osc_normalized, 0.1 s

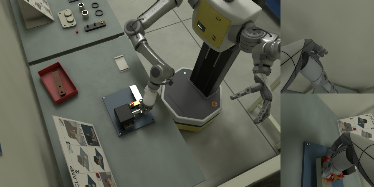R 644 117 71, 23 -23 -95, 72 69 0, 4, tips 17 37 122, 18 66 123, 7 48 68, -11 47 60. L 448 479 442, 89 2 -45, 10 -98 15, 104, tips 9 10 133, 25 -112 135, 6 -113 135, -11 -113 131. Base. Camera 1030 559 1282, -30 -38 -87, -81 59 3

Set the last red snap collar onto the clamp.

[0.006, -0.003, 0.001, 0.000, 0.000, 0.000, 0.97, 0.000, -0.025, 0.012, 0.000, 0.019, 0.006, 0.000, 0.000, 0.000, 0.000, 0.000, 0.000, 0.000, 0.000, 0.000, 0.000, 0.000, 0.000, -1.00, 0.000, 0.000, 0.000, 0.000, 0.000, 0.000, 0.000, 0.000, 0.000, 0.000, 0.000, 0.000, 0.000, 0.000, 0.000]
